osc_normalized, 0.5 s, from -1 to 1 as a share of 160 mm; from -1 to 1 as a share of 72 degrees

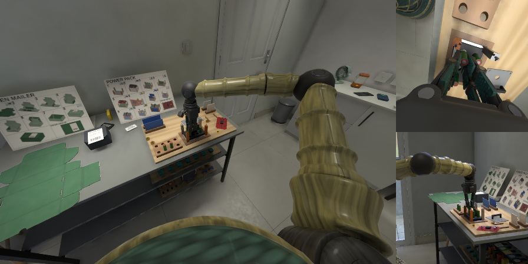R 725 -156 107, 0 0 -100, 98 22 0, 16. Camera 130 -24 619, 71 -21 -67, -28 -96 0

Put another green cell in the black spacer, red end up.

[0.001, 0.001, -0.076, 0.000, 0.000, 0.000, 1.00]
